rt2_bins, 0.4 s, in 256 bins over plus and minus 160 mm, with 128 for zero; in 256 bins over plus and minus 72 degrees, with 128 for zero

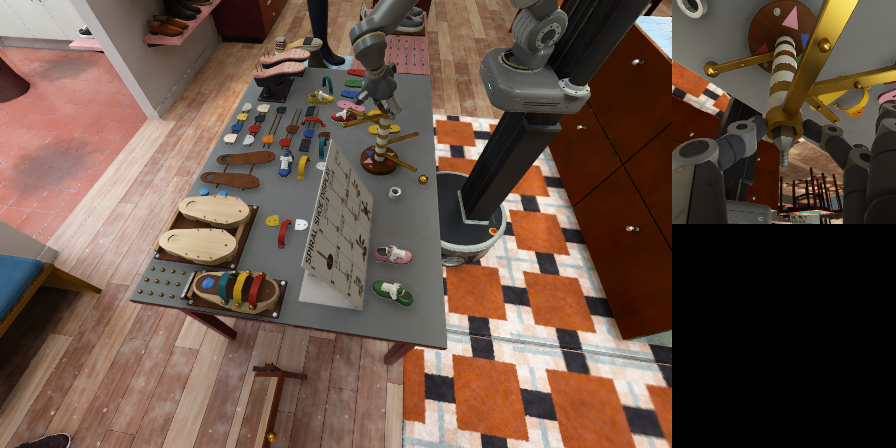R 520 185 250, -30 -26 -92, 63 -78 1, 35, tips 0 -30 175, 30 108 170, 0 29 177, -30 95 176. Base. Camera 616 1067 858, 6 -54 -84, -100 -8 -1

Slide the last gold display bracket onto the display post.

0 128 128 128 128 128 128 195 128 104 138 128 128 128 128 165 145 128 128 128 128 128 128
